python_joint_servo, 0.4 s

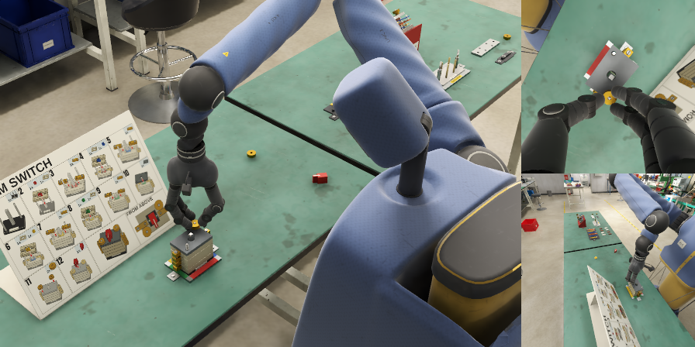R joints 119 16 -102 122 -71 21 159, 554 70 108, 0 1 -100, 79 62 1, 8, tips 0 -17 177, 15 14 178, -15 14 178. Torso joints 558. Base. Camera -477 835 1236, 57 -54 -62, -69 -73 0
arm.servo_j([2.076, 0.275, -1.781, 2.137, -1.241, 0.366, 2.781])
arm.gripper.move(0.008)
arm.move_thumb(0.000, -0.017, 0.177)
arm.move_index(0.015, 0.014, 0.178)
arm.move_middle(-0.015, 0.014, 0.178)
torso.move(0.558)
base.move(0.000, 0.000, 0.000)

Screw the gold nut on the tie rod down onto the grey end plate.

arm.servo_j([2.069, 0.274, -1.775, 2.136, -1.248, 0.365, 2.852])
arm.gripper.move(0.010)
arm.move_thumb(0.000, -0.016, 0.175)
arm.move_index(0.015, 0.017, 0.178)
arm.move_middle(-0.015, 0.018, 0.178)
